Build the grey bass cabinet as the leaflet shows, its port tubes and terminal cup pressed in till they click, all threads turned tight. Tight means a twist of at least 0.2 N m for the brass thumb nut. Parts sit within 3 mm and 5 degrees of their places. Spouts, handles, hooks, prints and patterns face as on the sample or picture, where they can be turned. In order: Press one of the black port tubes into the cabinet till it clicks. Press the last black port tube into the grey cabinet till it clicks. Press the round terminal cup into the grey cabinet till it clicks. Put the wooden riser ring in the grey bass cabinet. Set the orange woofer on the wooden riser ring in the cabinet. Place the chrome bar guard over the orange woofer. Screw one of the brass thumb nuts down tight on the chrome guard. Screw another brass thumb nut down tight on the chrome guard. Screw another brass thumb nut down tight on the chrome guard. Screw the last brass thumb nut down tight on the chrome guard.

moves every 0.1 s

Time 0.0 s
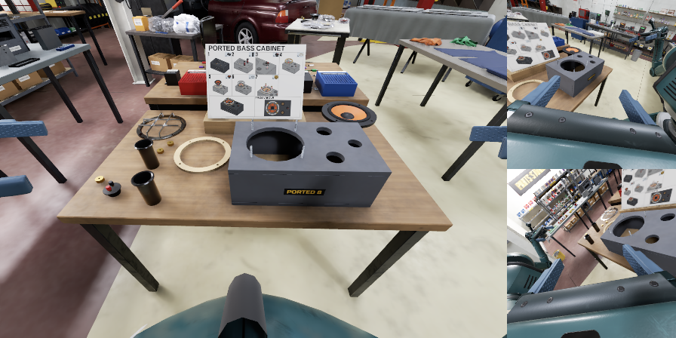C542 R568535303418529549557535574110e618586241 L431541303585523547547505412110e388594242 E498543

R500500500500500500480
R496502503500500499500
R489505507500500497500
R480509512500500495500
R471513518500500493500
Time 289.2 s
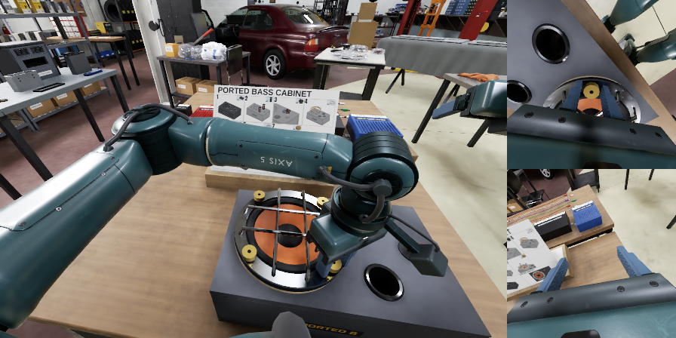C537 R607545348524557579595502469090e631525242 L534590295499600500413499451034e462538318 E509538

L500500500501446500500e500501500
L500500500501447500500
L500500500500446500500
L500499500500446500500
L500500500500445500500
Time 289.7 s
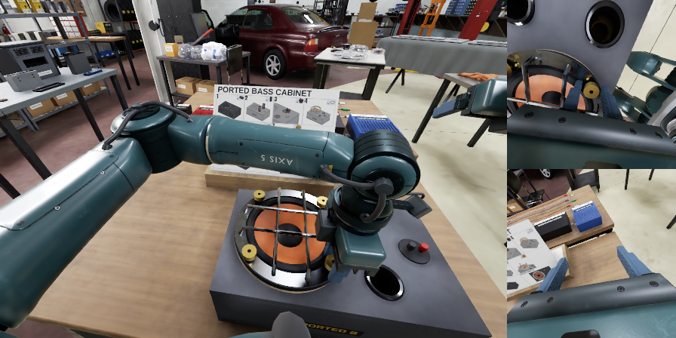C537 R607545348524557579595502469090e631525242 L534589295499600500496500400034e462537318 E509538

L500500500500446500500
L500500500500446500500
L500500500500447500500
L500500500500446500500
L500500500500446501500e500500500
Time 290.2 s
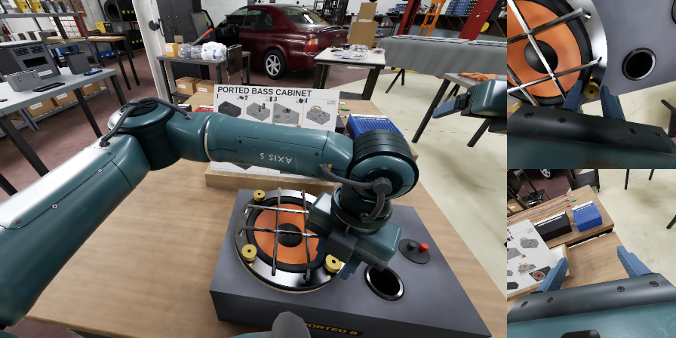C537 R607545348524557579595502469090e631525242 L534589295500600500577500436034e462536318 E509538

L500500500500445501500
L500500500500446500500
L500500500501447500500
L500500500500445500500
L500500500500451500500
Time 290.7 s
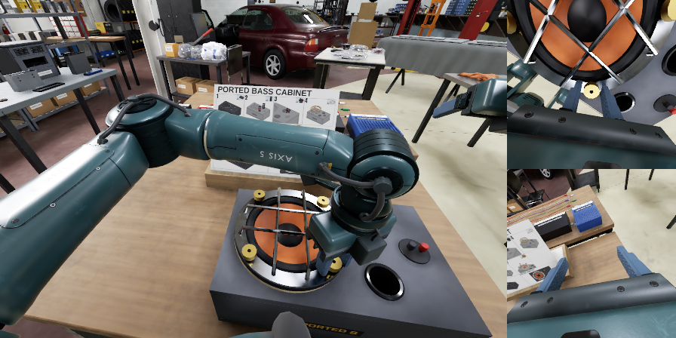C537 R607544348524557579595502469090e631525242 L534589295500600500591500541034e462535318 E509538

L500500500500460500500e500500500
L500500500500472500500
L500500500500488500500
hold
hold
L500500500500500500487
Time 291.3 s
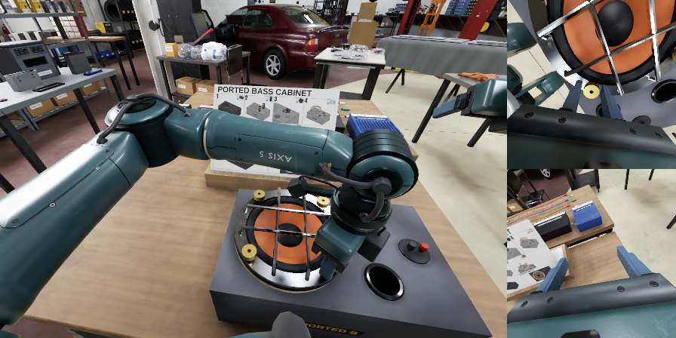C537 R607545348524557579595502469090e631525242 L534589295500600500573500569034e462534318 E509538

hold
L500501500
hold
L500501500500507500500
L500501500500520500494
